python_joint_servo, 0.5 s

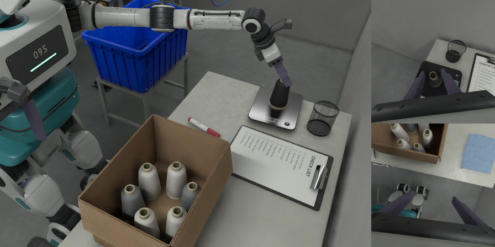R joints 126 65 -87 121 -57 111 -117, 311 -273 271, 0 0 -100, 0 -100 0, 128. L joints 87 26 -60 27 48 -69 27, 762 453 141, 50 25 -83, 45 -89 0, 53. Torso joints 297. Camera 819 -527 795, -30 66 -69, 91 41 0
right.servo_j([2.203, 1.126, -1.522, 2.112, -0.989, 1.937, -2.038])
right.gripper.move(0.128)
left.servo_j([1.511, 0.449, -1.046, 0.473, 0.839, -1.205, 0.466])
left.gripper.move(0.053)
torso.move(0.297)

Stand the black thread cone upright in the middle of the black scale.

left.servo_j([1.557, 0.629, -1.099, 0.908, 0.893, -1.454, 0.647])
left.gripper.move(0.122)
